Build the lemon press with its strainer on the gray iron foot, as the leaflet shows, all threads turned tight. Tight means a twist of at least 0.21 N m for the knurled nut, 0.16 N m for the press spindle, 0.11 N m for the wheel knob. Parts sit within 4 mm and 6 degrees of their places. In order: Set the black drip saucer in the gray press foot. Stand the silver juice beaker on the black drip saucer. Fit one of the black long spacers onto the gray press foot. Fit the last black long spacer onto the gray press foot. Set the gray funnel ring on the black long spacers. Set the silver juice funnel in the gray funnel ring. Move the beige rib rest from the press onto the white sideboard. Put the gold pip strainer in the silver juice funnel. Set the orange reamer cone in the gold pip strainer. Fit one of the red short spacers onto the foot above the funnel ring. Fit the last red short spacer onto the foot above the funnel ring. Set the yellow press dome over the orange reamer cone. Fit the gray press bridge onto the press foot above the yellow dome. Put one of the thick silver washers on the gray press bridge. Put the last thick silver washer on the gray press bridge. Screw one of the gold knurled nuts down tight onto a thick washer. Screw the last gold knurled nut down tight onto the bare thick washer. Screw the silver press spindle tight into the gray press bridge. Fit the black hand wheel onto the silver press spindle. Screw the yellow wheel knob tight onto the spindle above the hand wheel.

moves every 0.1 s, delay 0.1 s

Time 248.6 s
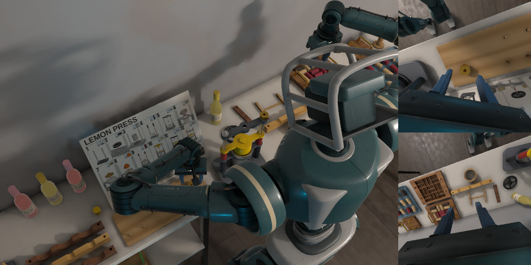C555 R595752500501600499411501454050e662703468 L481819417501600500400501500056e442733361

hold
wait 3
L500507500499500501490
L499514501
L499517501
L499517500
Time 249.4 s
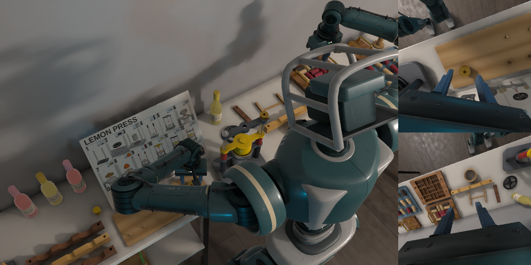C555 R595752500501600499411501454050e662703468 L481822417500600499400500500047e442734362

L500517500
L501514500
L501507500
hold
hold
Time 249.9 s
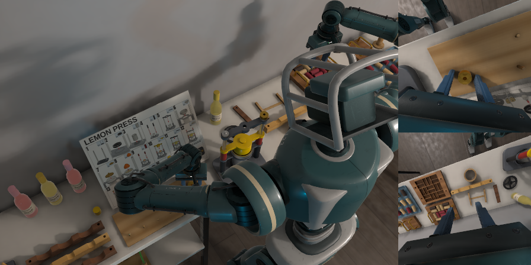C555 R595752500501600499411501454050e662703468 L481830417500600499400500500046e444738363

L500500500500500500472
hold
hold
hold
hold
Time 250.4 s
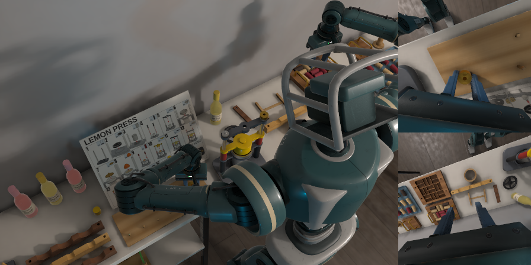C555 R595752500501600499411501454050e662703468 L481830417500600499400500500029e444738363

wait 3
L500492500
L500483500
L500473501
L503466502e495482497
L507459504e496480501
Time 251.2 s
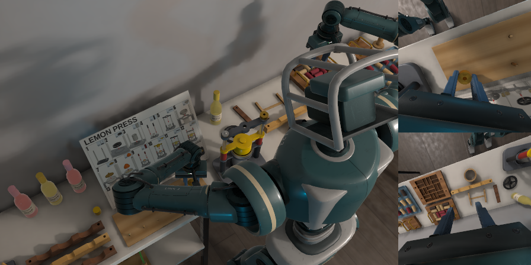C555 R595752500501600499411501454050e662703468 L481821417500600499400500500029e442733362

L510455505e497481503
L512453506e498481505
L512452506e499481506
L512451507e500480508
L512452506e501481509
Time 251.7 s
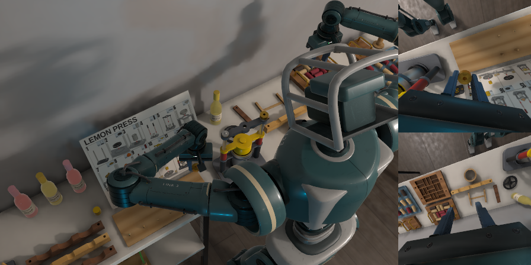C555 R595752501501600499411501454050e662703468 L486798420500600499400500500029e441724363

L512452507e501479510
L512453507e503478511
L512453507e504478512
L514454507e505477513
L521458511
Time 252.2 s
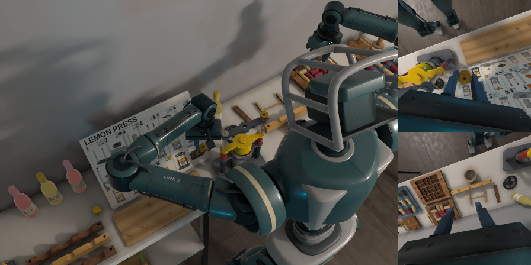C555 R595752501501600499411501454050e662703468 L493769425500600499400500500029e443710370

L528465515
L533475518
L532486517
L522498511
L512507506
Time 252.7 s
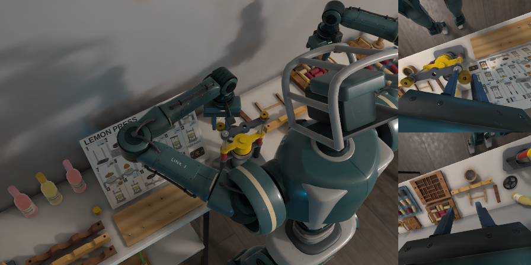C555 R595752501501600499411501454050e662703468 L509755433500600499400500500029e451703387

L504507502
hold
L500500500
hold
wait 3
L500506500
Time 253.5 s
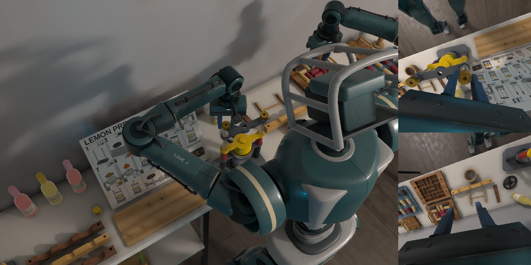C555 R595752501501600499411501454050e662703468 L510757434500600499400500500029e451704388

L500512500
L499513500
L499511500
L500510500
L500508500
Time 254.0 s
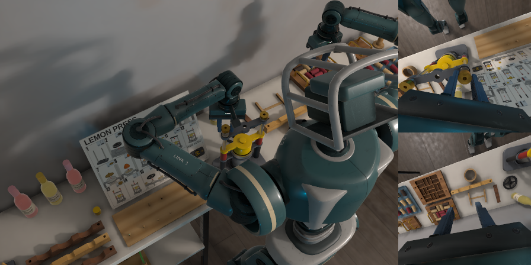C555 R595752501501600499411501454050e662703468 L510762434500600499400500500029e451707388

hold
L500501500
hold
hold
L500501500500524500500
L500501500500548500500e500501500
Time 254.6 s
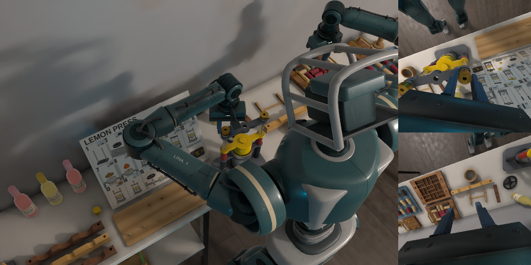C555 R595752500501600499411501454050e662703468 L510764434500600499401500513029e451708388

L500501500500557500500
L500501500500558500500
L500501500500558500500
L500501500499555500500e500503501
L500501500499542500500
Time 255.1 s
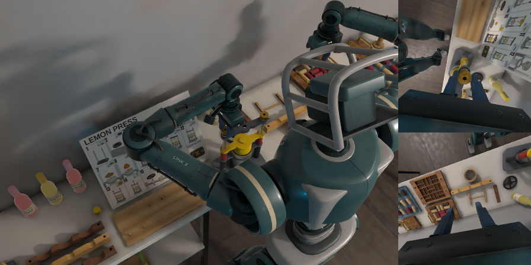C555 R595752500501600499411501454050e662703468 L511764434500600499463501593029e451710388

L500501500500527500500
L500501500500520500500
L500501500500519500500
L500501500500519500500
L500501500500522500500
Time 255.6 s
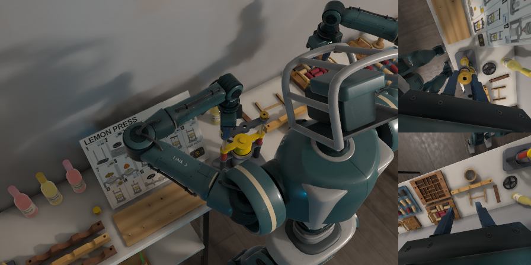C555 R595752500501600499411501454050e662703468 L511764434500600499505501600029e451711388

L500501500499535500500e500499500
L500501500499549500500
L500501500500555500500
L499501500500558500500
L499501500499558500500e500501500
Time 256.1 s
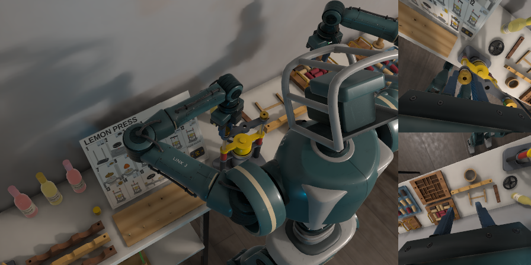C555 R595752500501600499411501454050e662703468 L511764434500600499580501560029e451712388

L499501500499558500500
L499501500500558500500
L499501500500558500500
L499501500499557500500e501501501
L500501500499553500500
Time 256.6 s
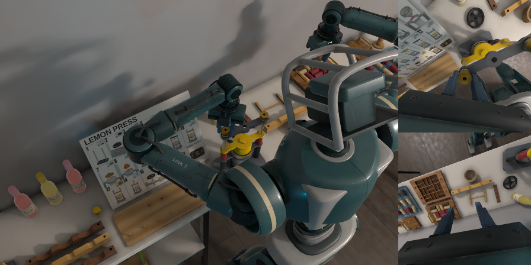C555 R595752501501600499411501454050e662703468 L510764434500600499594500467029e451714388

L500501500500533500500
L500501500500513500500
hold
hold
L500501500500499500510
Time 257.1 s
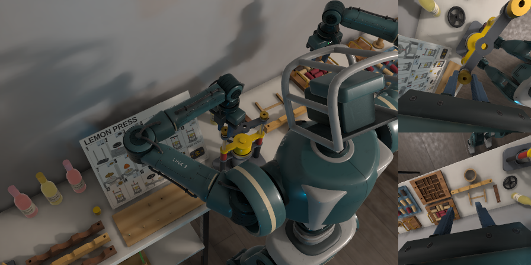C555 R595752500501600499411501454050e662704468 L510764434500600499573500432029e451714389

L500501500500499500509
hold
hold
L500500500500496500500
L500500500500475500500
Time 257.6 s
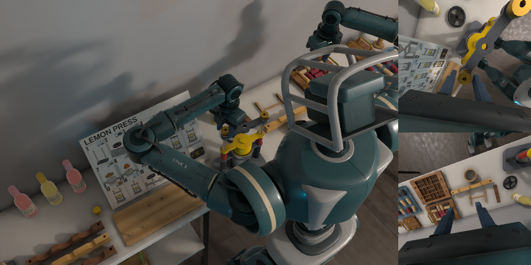C555 R595752500501600499411501454050e662704468 L510765434500600499575500434038e451714388

L500500501500453500500
L500500501500443500500e500495500
L500500500500441500500
L500500500501441500500
L500500500501441500500
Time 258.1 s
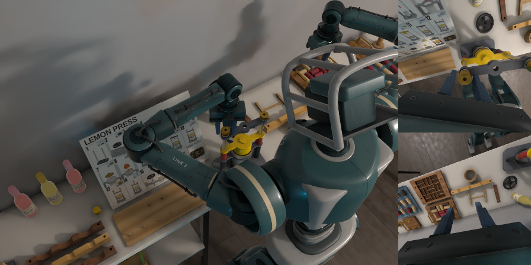C555 R595752500501600499411501454050e662703468 L510765434500600499596500528038e451713388

L500500500500442500500e501494500
L500500500500441500500
L500500500500441501500
L500500500500441500500
L501500500500441500500
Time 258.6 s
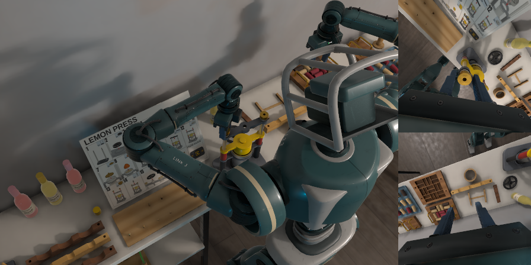C555 R595752500501600499411501454050e662703468 L510765434500600499529501596038e451711388

L500500500500442500500
L500500500500441500500e501493500
L500500500500440500500
L500500500500441500500
L500500500500442500500
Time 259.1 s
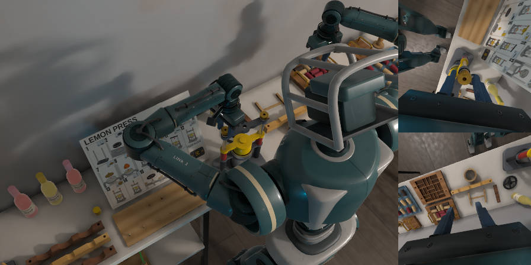C555 R595752500501600499411501454050e662703468 L510765434500600499427501569038e451709388

L500500500500442501500
L500500500500441501500e500495500
L500500500501442500500
L500500500501440500500e500493498
L500500500500441500500
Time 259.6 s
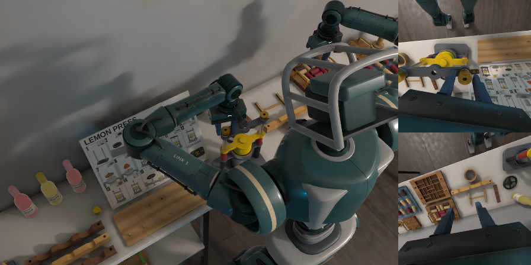C555 R595752500501600499411501454050e662703468 L510765434500600499410499456038e451707388

L500499500500441500500
L500500500500441500500
L500500500500441500500
L500500500501440500500e501492499
L500500500501446501480
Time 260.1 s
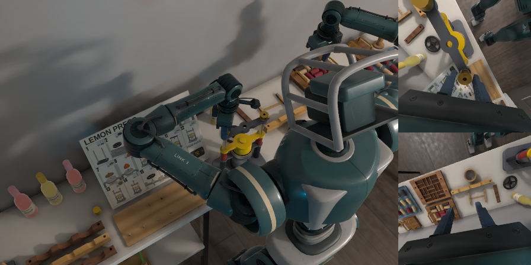C555 R595752501501600499411501454050e662703468 L510765434500600499499499400038e451704388

L500500500500466500500
L500500500500487500500
L500500500
L500500500500504500500
L500500500500525500500
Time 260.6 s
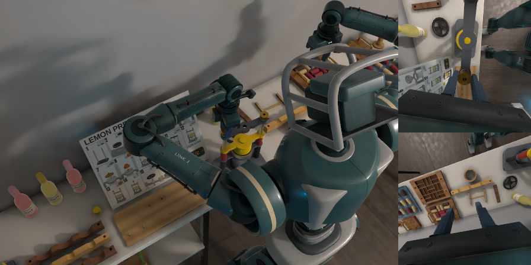C555 R595752500501600499411501454050e662703468 L510765434500600499529499404029e452703388

L500500500500547500500
L500500500499557500500e499503500
L500500500499558500500
L500500500499559500500
L500500500499560500500
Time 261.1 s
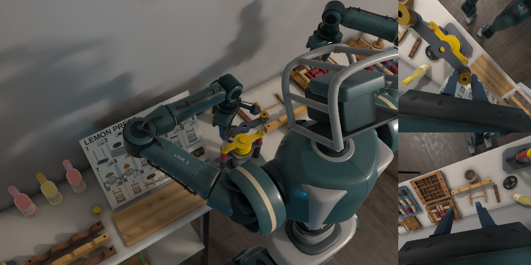C555 R595752500501600499411501454050e662703468 L510765434500600500434499425029e451706388

L500500500499559500500e500503501
L500500500499559500500
L500500500499559500500
L500500500500559500500
L500500500500559500500e500501500
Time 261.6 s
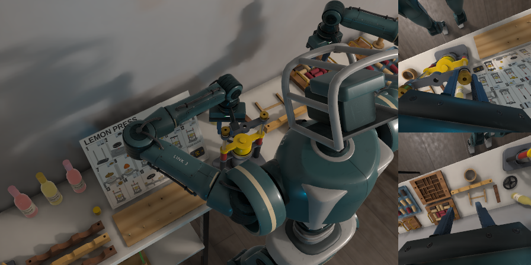C555 R595752501501600499411501454050e662703468 L510765434500600499403500526029e451709388

L500500500499559500500
L500500500499559500500
L500500500500559500500
L500500500500559500500e500502500
L500500500499560500500
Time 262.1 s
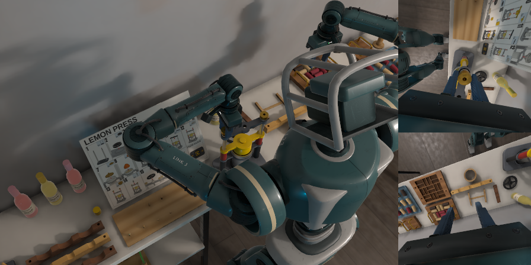C555 R595752500501600499411501454050e662703468 L510765434499600499479500598029e451710388

L500500500499559500500
L500500500499559499500
L500500500499559500500e499503500
L500500500499558500500
L500500500500559500500e500501500
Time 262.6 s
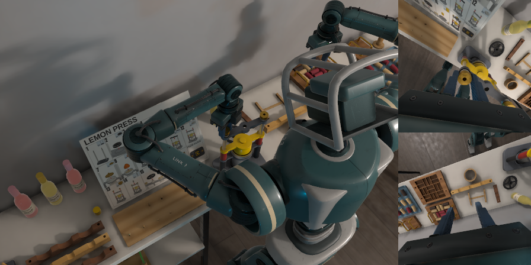C555 R595752500501600499411501454050e662703468 L510765434500600499578501563029e451713388

L500500500500560500500
L500500500499559500500
L500500500499559500500e501501501
L500500500500559500500
L500500500500555500500
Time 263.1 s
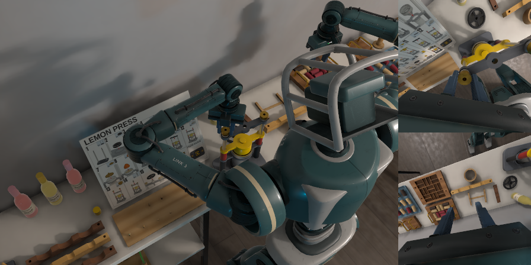C555 R595752500501600499411501454050e662703468 L510765434500600499595500468029e451713389

L500500500500535500500
L500500500500512500500
hold
hold
L500500500500500500510
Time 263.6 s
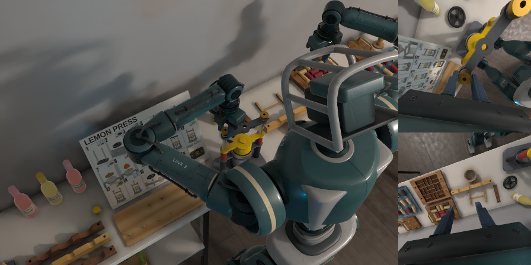C555 R595752501501600499411501454050e662704468 L510765434500600499573500432029e451715389

L500500500500500500509
hold
hold
L500500500500496500500
L500500500500475500500
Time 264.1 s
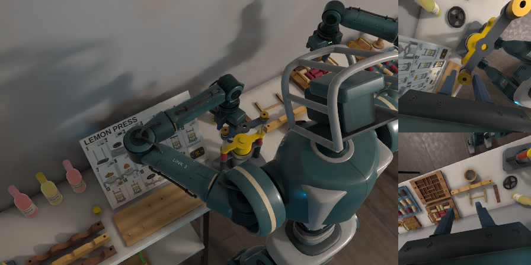C555 R595752500501600499411501454050e662704468 L510765434500600499574500433038e451715389

L500500500500453500500
L500500500500443500500
L500500500500441500500e500494499
L500500500500442500500
L500500500501442500500
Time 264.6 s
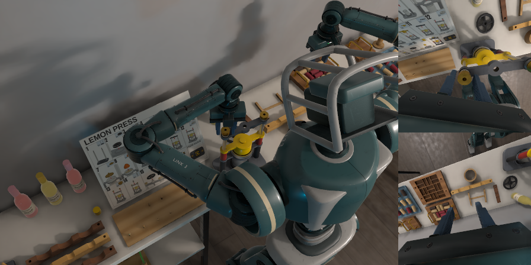C555 R595752500501600499411501454050e662705468 L510765434500600499596500528038e451713388

L500500500501441501500
L500500500500441500500
L500500500500442500500
L500500500500441500500e500495500
L500500500500441500500
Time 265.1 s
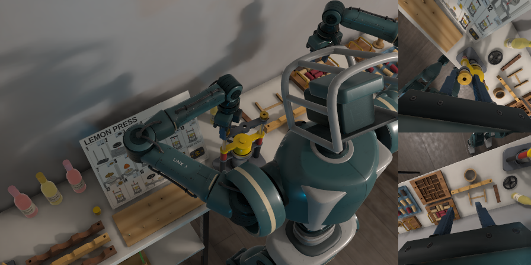C555 R595752501501600499411501454050e662704468 L510765434500600499519501598038e451712388

L500500500500441500500
L500501500500441500500e500495499
L500500500500442500500
L500499500500442501500
L500499500500442501500
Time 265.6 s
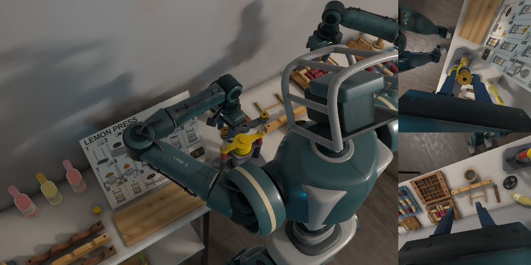C555 R595752500501600499411501454050e662704468 L510765434500600499420500560038e451710388

L500500500501441500500e500495499
L500501500501441500500
L500500500500441500500
L500500500500441500500e501492499
L500500500500441500500
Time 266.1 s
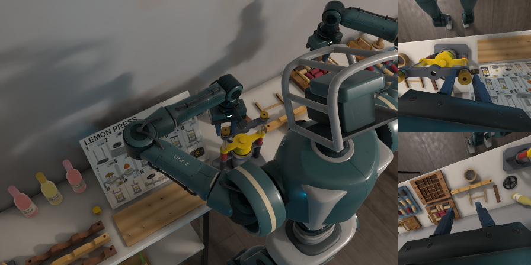C555 R595752500501600499411501454050e662704468 L510765434500600499411499455038e451707388

L500500500501442500500
L500500500501441500500
L500500500500440500500
L500500500500442500500e501494500
L500500500500446500480
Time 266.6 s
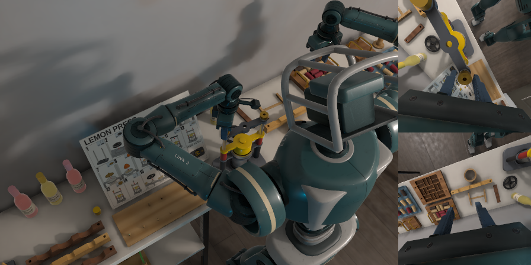C555 R595752501501600499411501454050e662704468 L510765434500600499500499400038e452704388

L500500500500466500500
L500500500500488500500
hold
L500500500500504500500
L500500500500524500500
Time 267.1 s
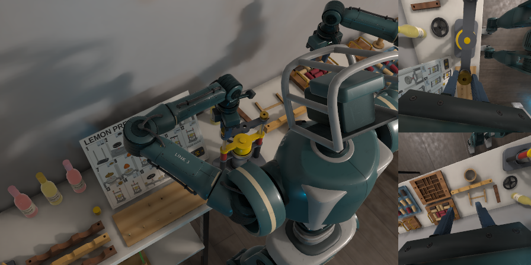C555 R595752500501600499411501454050e662704468 L510765434500600499527499404029e452704388

L500500500500547500500e500501500
L500500500500557500500
L500500500500559500500
L500500500500559500500
L500500500500559500500
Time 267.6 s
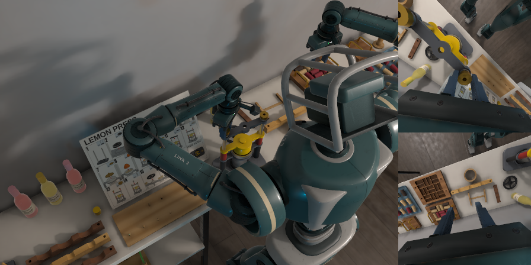C555 R595752501501600499411501454050e662704468 L510765434500600499443499418029e451705388

L500500500499559500500e499503500
L500500500499558500500
L500500500499559500500
L500500500499558500500
L500500500499559500500e499503500
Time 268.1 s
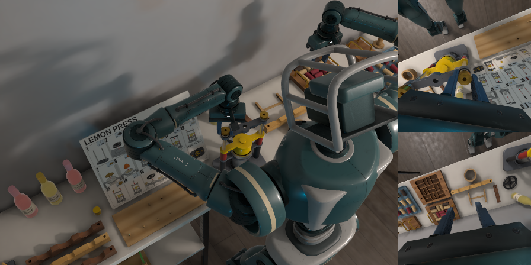C555 R595752501501600499411501454050e662704468 L510765434500600499403500525029e451709388

L500500500500559500500
L500500500500559500500
L500500500499559500500e500504501
L500500500499559500500
L500500500499559499500e500502500
